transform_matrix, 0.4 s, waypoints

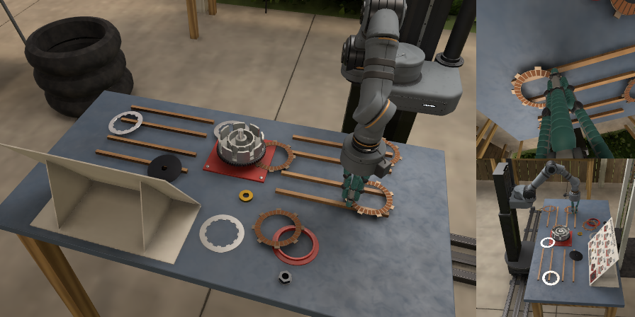R 535 -94 28, -1 0 -100, 43 -90 0, 20. Base. Camera 1300 -180 893, -68 -20 -70, -27 96 -2
matrix: 0.902 0.431 -0.006 0.535 0.431 -0.902 -0.004 -0.094 -0.007 0.001 -1.000 0.028; gripper: 0.020
base: 0.000 0.000 0.000

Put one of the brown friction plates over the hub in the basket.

matrix: 0.849 0.528 -0.006 0.512 0.528 -0.849 0.000 -0.223 -0.005 -0.003 -1.000 0.095; gripper: 0.009
